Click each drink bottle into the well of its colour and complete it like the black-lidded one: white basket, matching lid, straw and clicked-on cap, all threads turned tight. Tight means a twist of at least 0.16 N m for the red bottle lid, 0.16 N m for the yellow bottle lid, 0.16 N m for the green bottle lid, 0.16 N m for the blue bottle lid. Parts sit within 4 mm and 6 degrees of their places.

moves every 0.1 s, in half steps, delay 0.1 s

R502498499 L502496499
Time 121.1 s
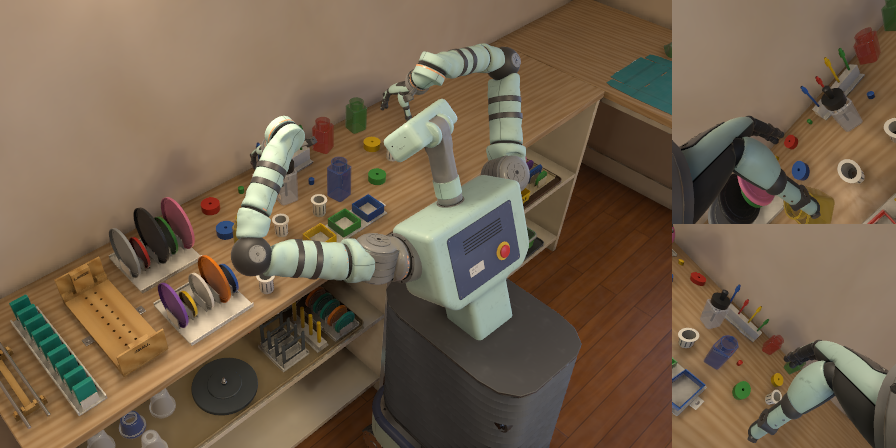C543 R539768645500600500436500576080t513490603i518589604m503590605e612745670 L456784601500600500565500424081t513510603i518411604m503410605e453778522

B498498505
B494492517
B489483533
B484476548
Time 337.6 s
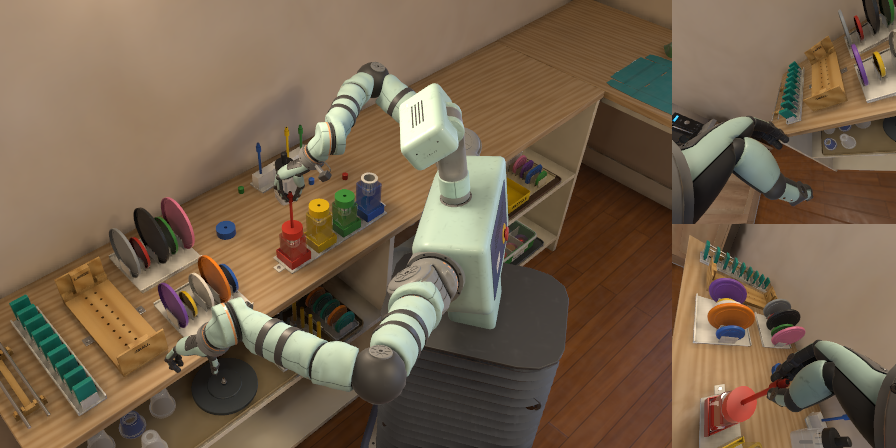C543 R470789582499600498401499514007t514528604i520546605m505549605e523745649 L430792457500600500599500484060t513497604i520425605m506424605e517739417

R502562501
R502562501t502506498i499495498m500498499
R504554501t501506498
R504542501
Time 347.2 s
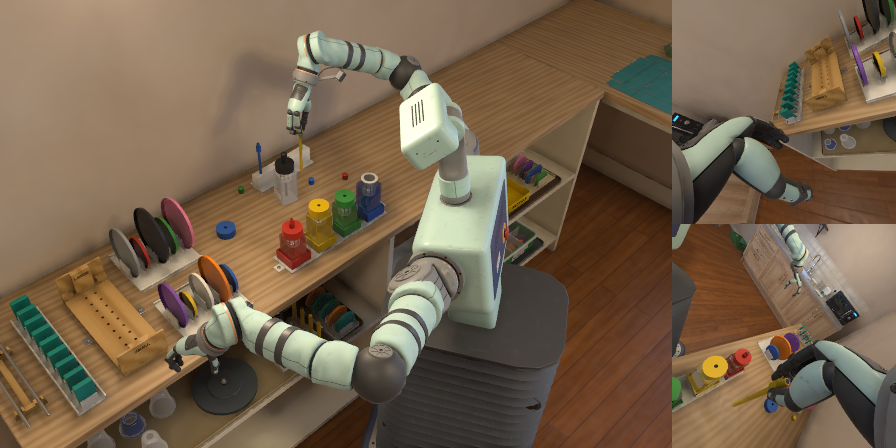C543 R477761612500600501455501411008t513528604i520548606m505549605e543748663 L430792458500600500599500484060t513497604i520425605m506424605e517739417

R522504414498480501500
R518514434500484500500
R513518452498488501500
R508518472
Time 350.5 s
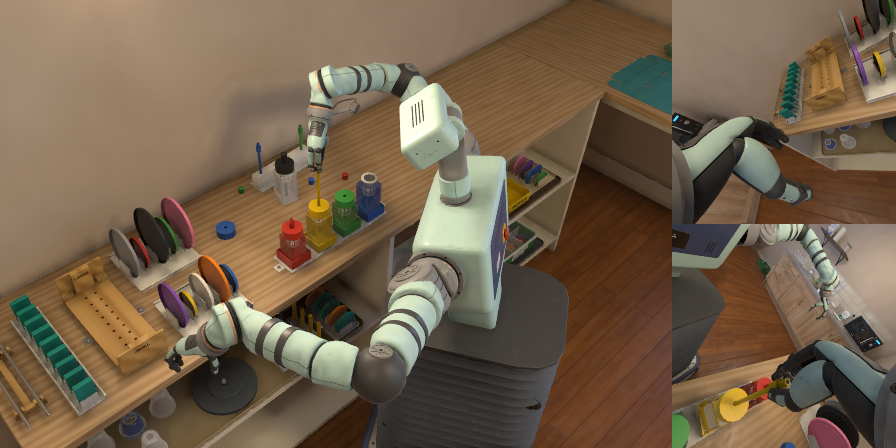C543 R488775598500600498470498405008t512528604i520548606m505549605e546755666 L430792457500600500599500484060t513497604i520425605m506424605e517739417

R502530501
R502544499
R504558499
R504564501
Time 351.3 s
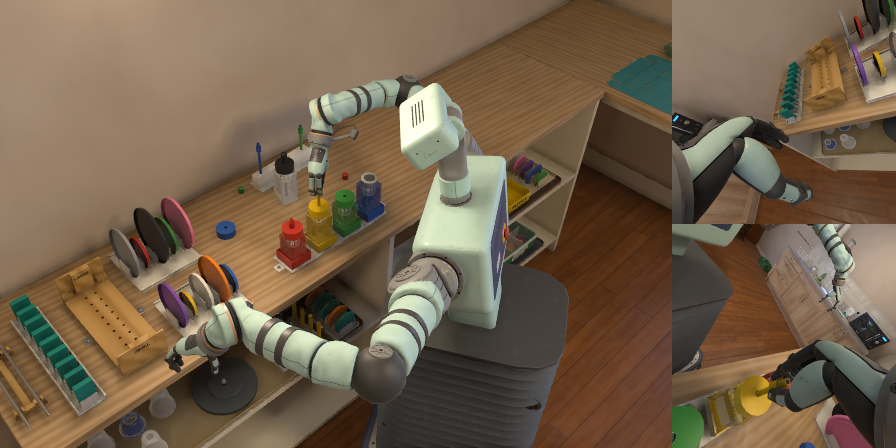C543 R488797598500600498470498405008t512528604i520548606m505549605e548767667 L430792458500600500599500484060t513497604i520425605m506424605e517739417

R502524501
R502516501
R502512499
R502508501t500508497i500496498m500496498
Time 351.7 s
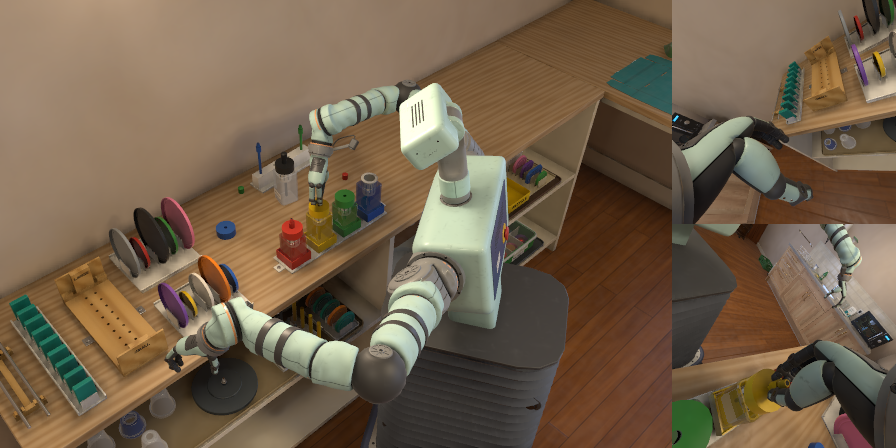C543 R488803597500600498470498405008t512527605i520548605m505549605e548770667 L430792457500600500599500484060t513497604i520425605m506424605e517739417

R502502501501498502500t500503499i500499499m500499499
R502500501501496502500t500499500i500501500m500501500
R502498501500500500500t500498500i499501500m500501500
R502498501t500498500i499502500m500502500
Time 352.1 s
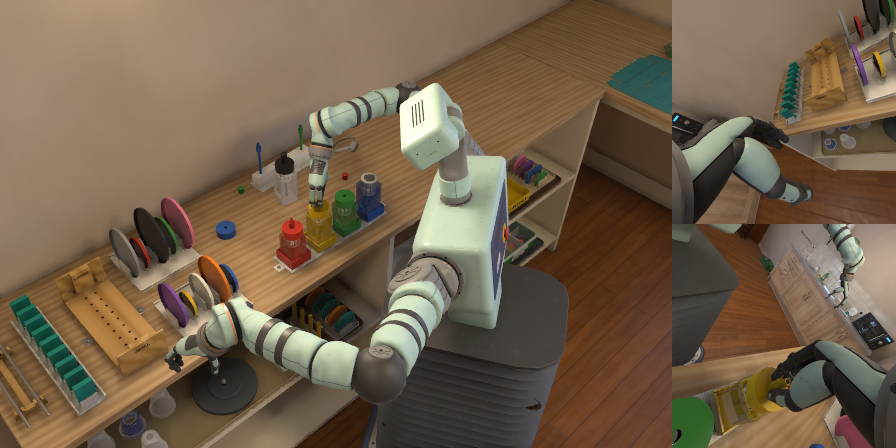C543 R488804597499600498471498404010t512527604i520549605m505550605e548770667 L430792457500600500599500484060t513497604i520425605m506424605e517739417

R502498501500502500500t500497500i500502500m500502500
Rt500495500i500507500m500506500
Rt501492500i500513500m500510500
Rt501494500i500510500
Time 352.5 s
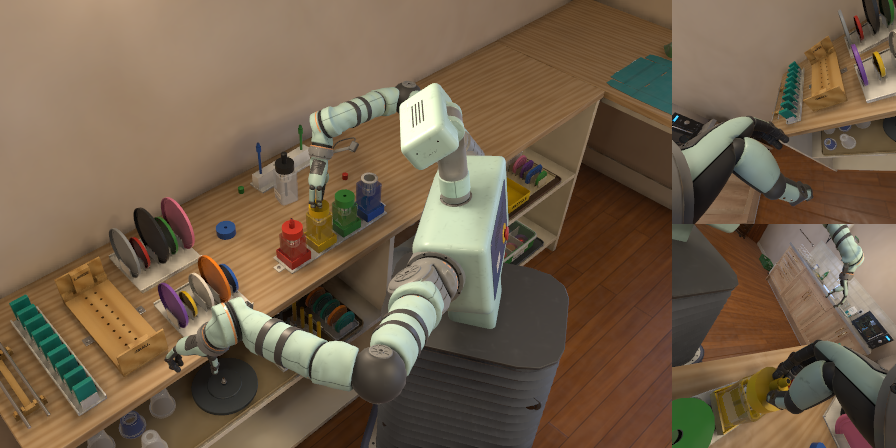C543 R488804598499600498470498405018t512523604i520554605m505554605e548770667 L430792458500600500599500484060t513497604i520425605m506424605e517739417

Ri500505500m500505500
hold
R502494499
R502486499
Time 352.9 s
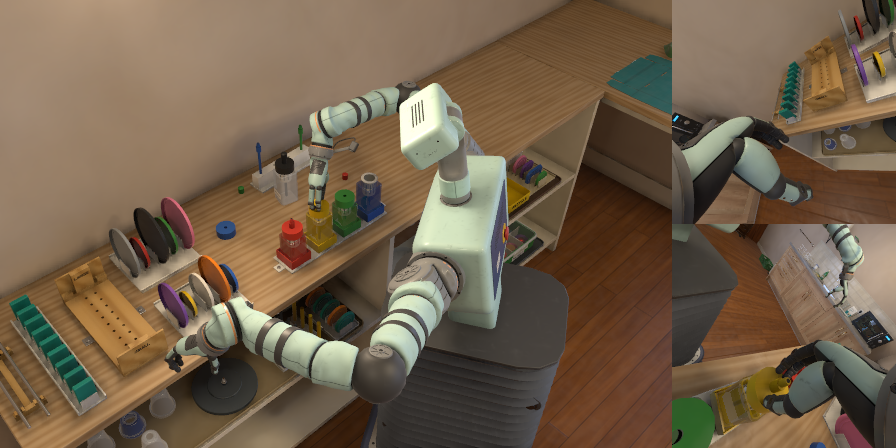C543 R488804598499600498470498405030t513518604i520561605m505561605e548770667 L430792458500600500599500484060t513497604i520425605m506424605e517739417

R502474501t500499500m500501500
R503456503
R501446510500502500500
R497452532500508500500
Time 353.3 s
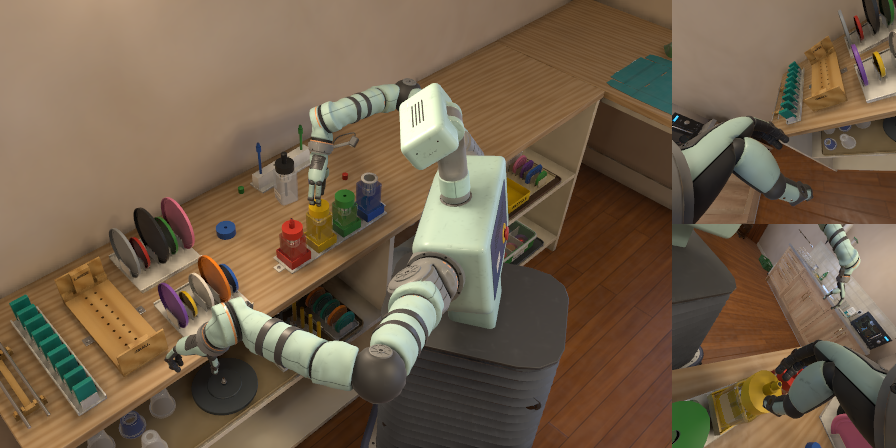C543 R488797598499600498470498405031t513517604i520561605m505561605e548765667 L430792458500600500599500484060t513497604i520425605m506424605e517739417

R492466557500514500500
R488480583500518500500
R486490600500520500500
R484498605502522499500
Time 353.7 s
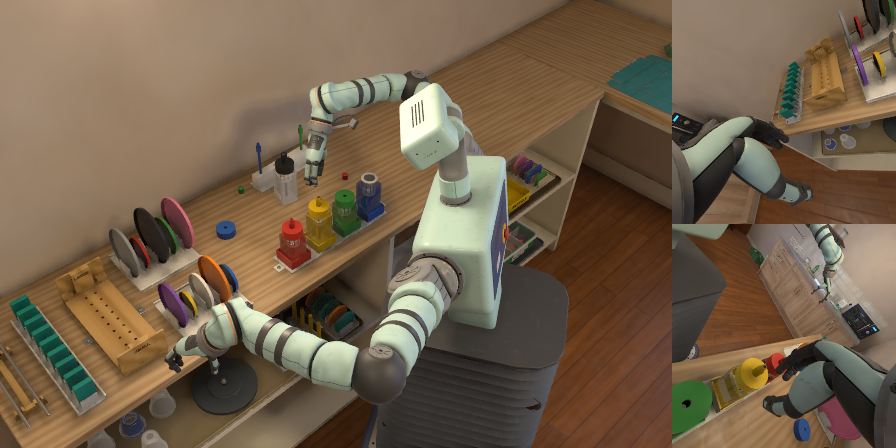C543 R485791612499600498459498409031t513517604i520561605m505562605e557761670 L430792457500600500599500484060t513497604i520425605m506424605e517739417

R484502605502524499500
R483502603502524499500
R483502603502524499500
R483504603502524499500
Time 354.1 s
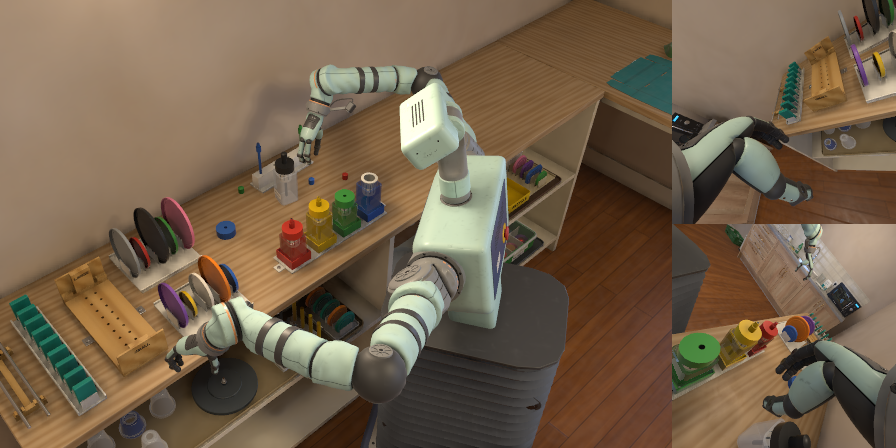C543 R481792635500600498444499417031t513517604i520561605m505562605e563760671 L430792458500600500599500484060t513497604i520425605m506424605e517739417

R484504605502522501500
R484504605502522501500i500501500e496496499
R483504603502524499500e487502498
R485506603502524499500e480508498
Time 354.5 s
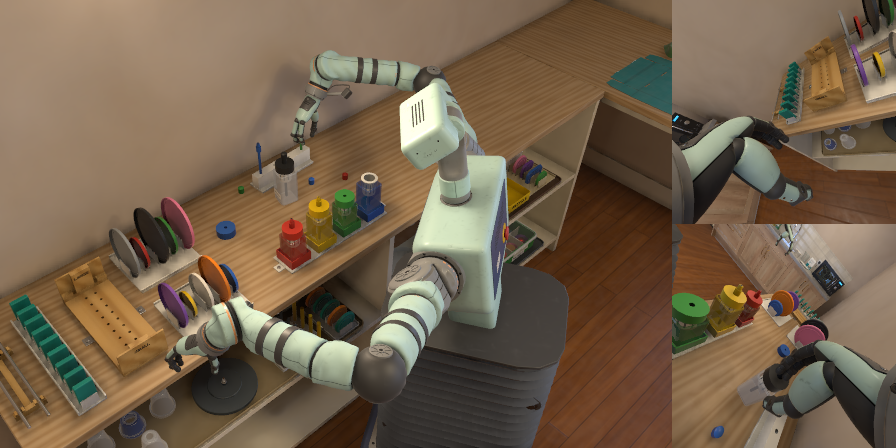C543 R477793659500600499430499428032t513517604i520561605m505562605e563760671 L430792458500600500599500484060t513497604i520425605m506424605e517739417

R485508601502524499500
R484510593502522499500
R484516580504518501500
R489520560504514501500
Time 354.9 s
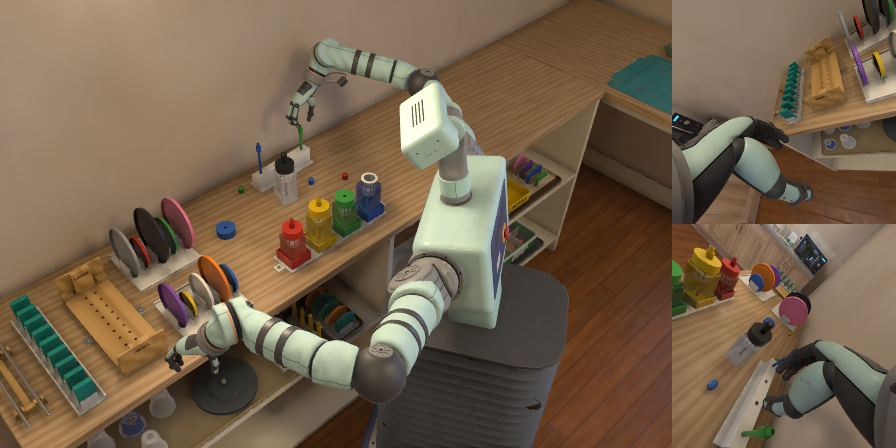C543 R474795680500600498419499441032t513517604i520562605m505562605e557763670 L430792458500600500599500484060t513497604i520425605m506424605e517739417

R494522543502510499500
R497520524502506499500
R498514509
hold
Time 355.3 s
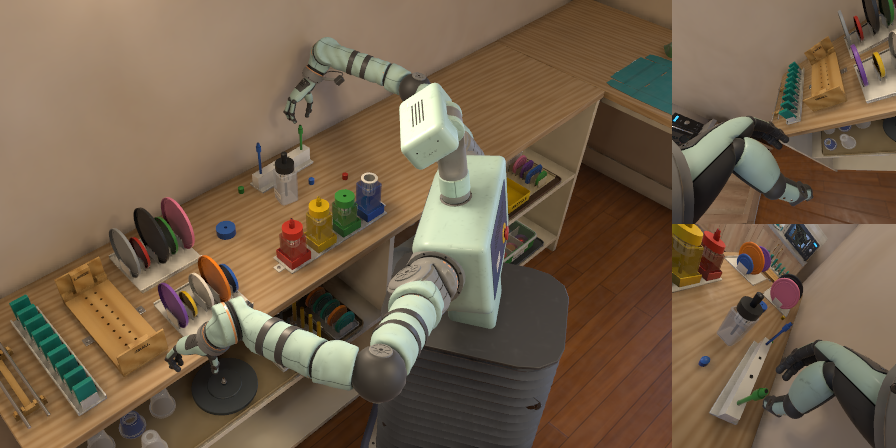C543 R472800688500600499416500446032t513517604i520562605m505562605e554765669 L430792458500600500599500484060t513497604i520425605m506424605e517739417

hold
R501498498
hold
hold
R501498496
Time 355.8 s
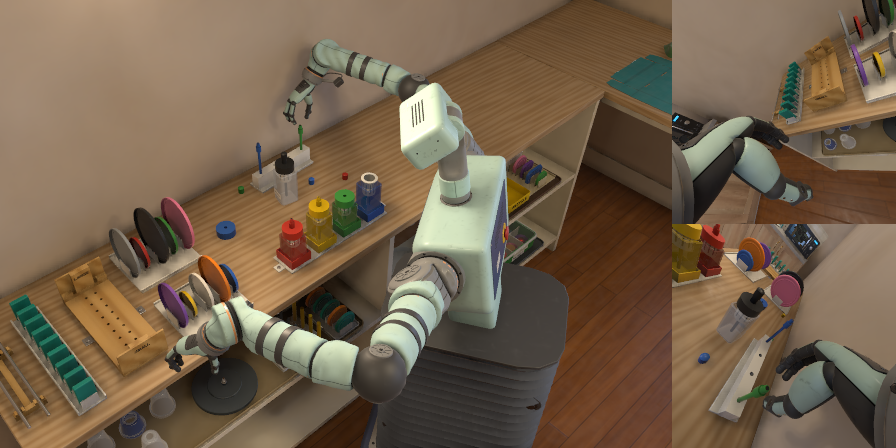C543 R472801689500600500416500446032t513517604i520562605m505562605e554765669 L430792458500600500599500484060t513497604i520425605m506424605e517739417

hold
hold
hold
R502502499
R501510498
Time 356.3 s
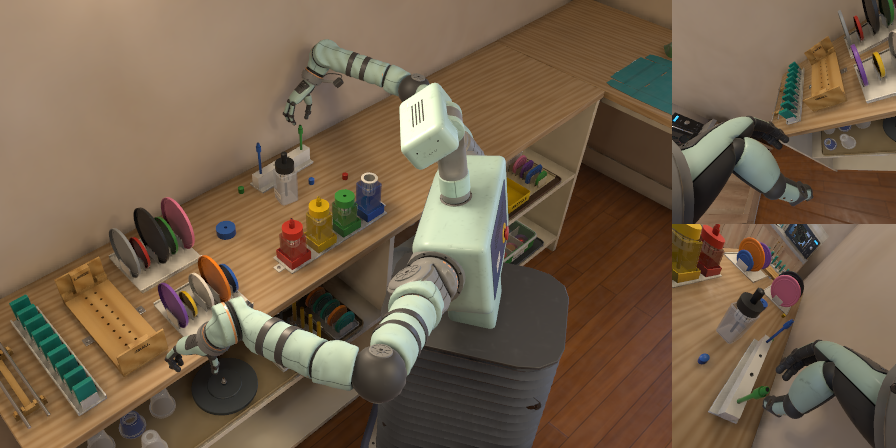C543 R472801688500600500416500446032t513517604i520562605m505562605e554765669 L430792458500600500599500484060t513497604i520425605m506424605e517739417

R503522497
R503528497
R502528499
R502526499t500503500i500497500m500497500
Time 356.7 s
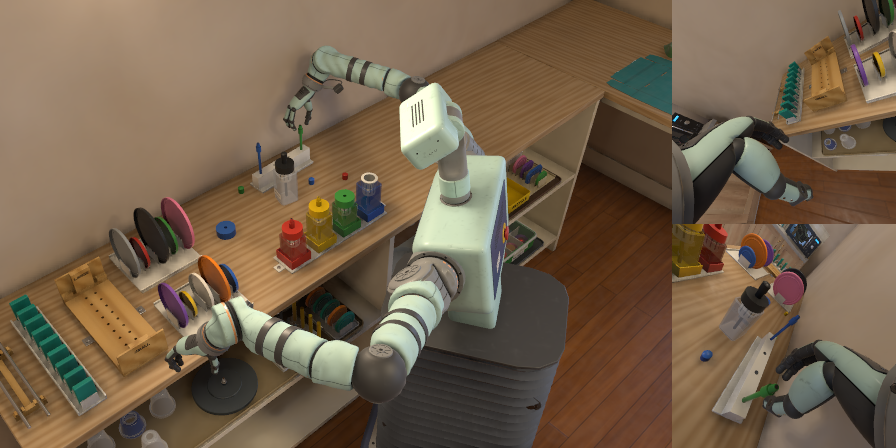C543 R472808688500600500416500446032t513517604i520562605m505562605e554768669 L430792458500600500599500484060t513497604i520425605m506424605e517739417

R502518499t500505500i500495500m500495500
R504510499i500495500m500495500
Rt500504500i500494500m500495500
Rt500504500i500494500m500495500
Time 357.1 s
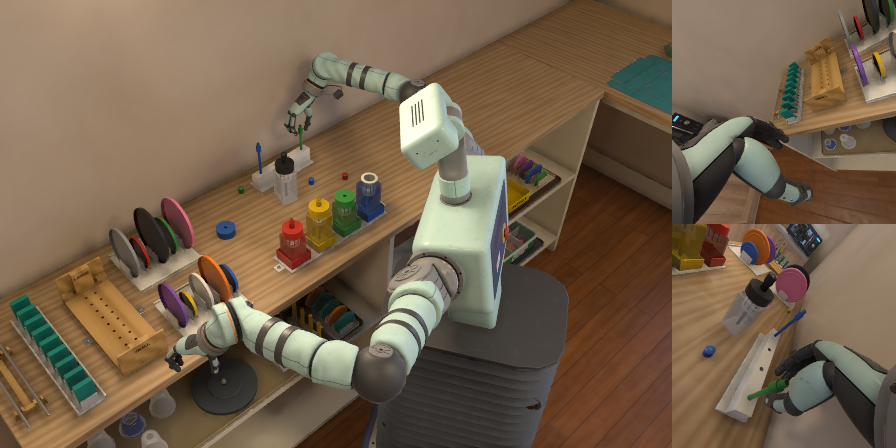C543 R472811688500600500416500446022t513522604i520557606m505556605e555770669 L430792458500600500599500484060t513497604i520425605m506424605e517739417

Rt500504500i500494500m500495500
Rt500504500i500494500m500495500
Rt500504500i500494500m500495500
Rt500504500i500494500m500495500
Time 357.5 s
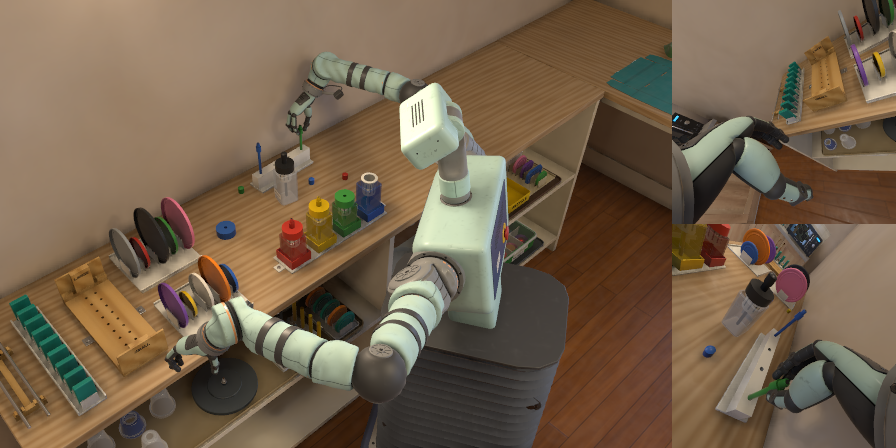C543 R472811688500600500416500446011t513526605i520549606m505550605e555770669 L430792458500600500599500484060t513497604i520425605m506424605e517739417

Rt500499500i500494500m500495500
Rt500504499i500498499m500499499
Rt501509497i499497498m500498498
Rt501514496i499497498m500497498
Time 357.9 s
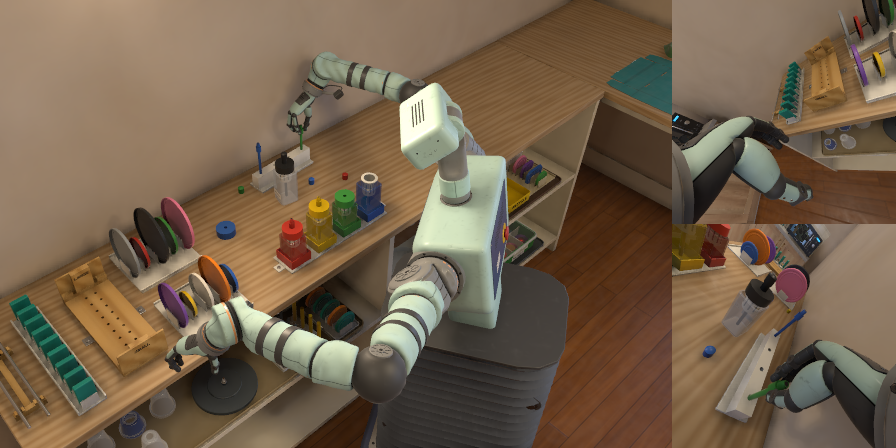C543 R472811688500600500416500446009t513526605i520547606m505549605e554770669 L430792458500600500599500484060t513497604i520425605m506424605e517739417

Ri499496498m500496498
Ri499494498m500495498
hold
Rt501510497
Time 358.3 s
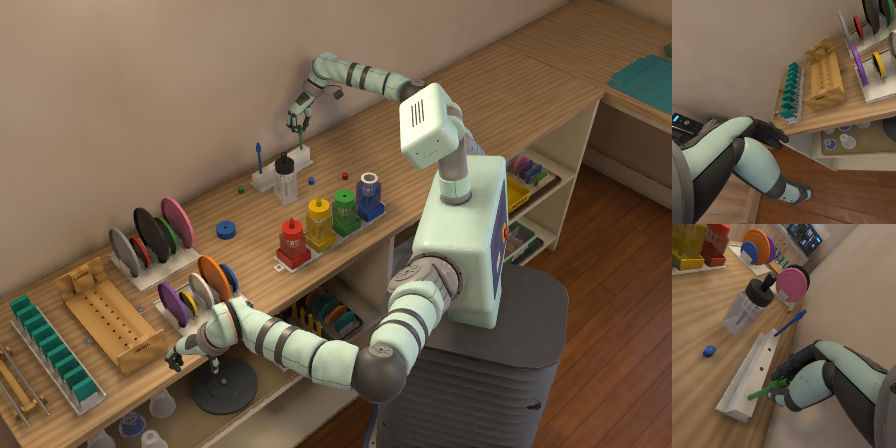C543 R472811688500600500416500446007t513528604i520547605m506549605e555770669 L430792458500600500599500484060t513497604i520425605m506424605e517739417

R502496499
hold
hold
R504486499 L502488499
R504472499 L502476499
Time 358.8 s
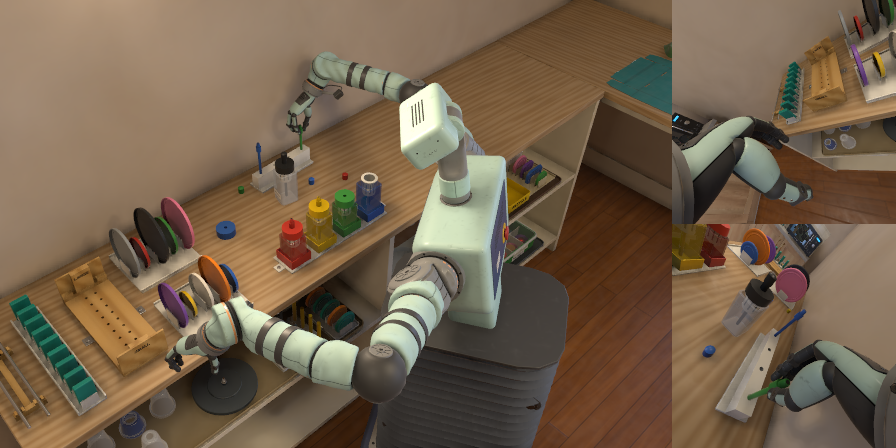C543 R472810688500600500416500446007t513528604i520547605m506549605e555769669 L430791458500600500599500484060t513497604i520425605m506424605e517739417

R502454499 L502456499
R503438497 L504436499
R503424491 L504418499
R504416480500498500500 L502408499
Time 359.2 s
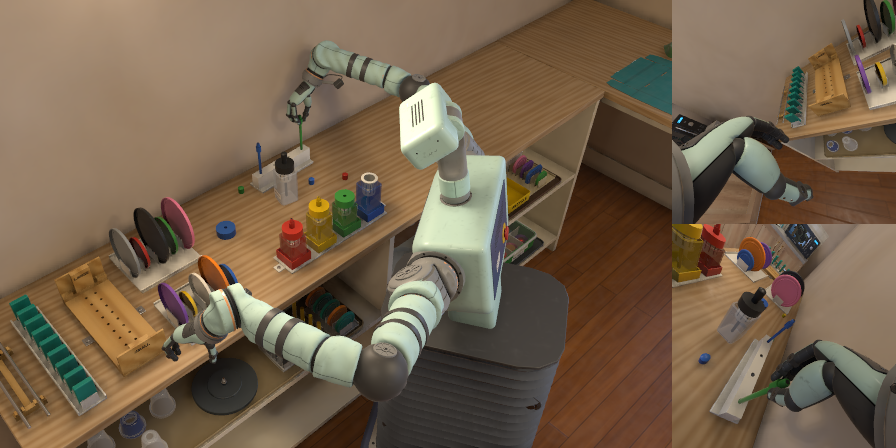C543 R472798687500600500416500446007t513528604i520547605m506549605e554764669 L430778458500600500599500484060t513497604i520425605m506424605e518738417

R508418458500496500500 L502412501
R512426436498494501500e518466503 L502422501
R514436421498494501500e524466503 L502436501
R515446410498492501500 L503450503
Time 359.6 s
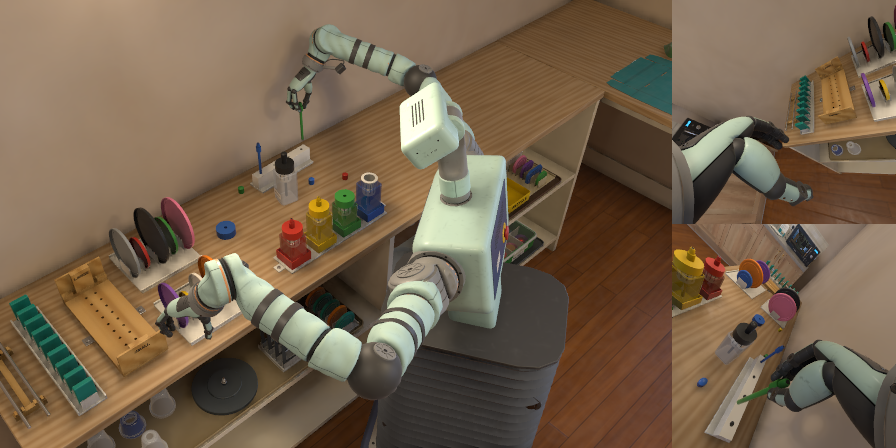C543 R474782675500600500418500443007t513528604i520547605m506549605e559756670 L430761458500600500599500484060t513497604i520425605m506424605e514739418

R515460404500492500500 L503466503
R514466402500492500500 L501478504
R515470399498490501500
R517474399498490499500
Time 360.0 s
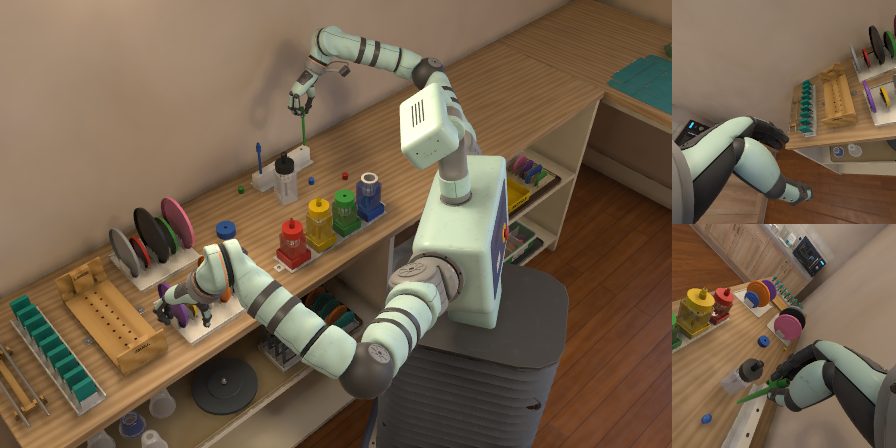C543 R477774654500600501421500438007t513528604i520547605m506549605e563752670 L430757459500600500599500484060t513497604i520425605m506424605e512740419

R517478399498490499500
R517482399498490501500
R517482397498490501500
R515482397498490499500
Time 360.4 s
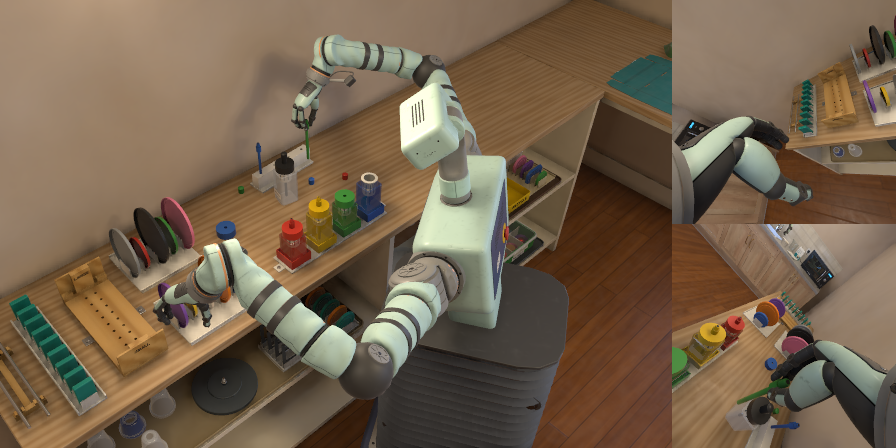C543 R480770632500600501426501433007t513528604i520547605m506549605e561750669 L430757459500600500599500484060t513497604i520425605m506424605e512740419

R515484397498490501500
R515484397498490501500
R517482399498492501500 L504496499
R517482399498492501500
